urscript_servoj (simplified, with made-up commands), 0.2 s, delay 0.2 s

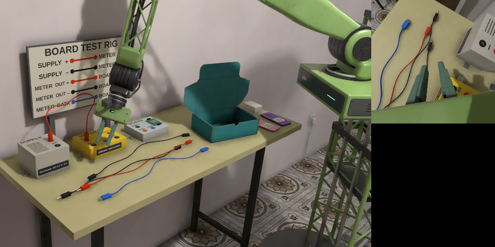R joints 3 61 106 101 29 -2, 908 62 885, 31 45 -84, 95 -22 23, 23. Torso joints 857. Base. Camera 878 1272 1502, -18 -90 -40, -98 16 8
servoj([0.0606, 1.0724, 1.8476, 1.7633, 0.4977, -0.0379])
rq_move(197)
set_torso([0.857])
set_base([0.000, 0.000, 0.0000])

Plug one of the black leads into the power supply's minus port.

servoj([0.0750, 1.1046, 1.8832, 1.9649, 0.6873, -0.0121])
set_base([0.000, 0.000, 0.0002])
